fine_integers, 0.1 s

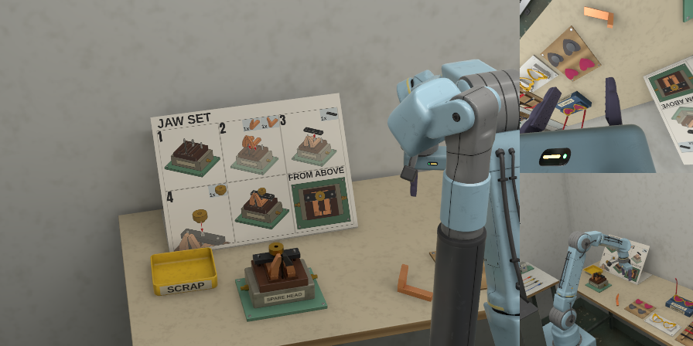R 541 -6 1028, 0 0 -100, 33 94 0, 72. Base. Camera -777 531 1877, 85 -15 -50, -20 -98 -4
54052,-589,102766,5289,30955,20,7199,0,0,0

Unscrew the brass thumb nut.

54403,2418,102318,10920,29498,-15,3799,0,0,0
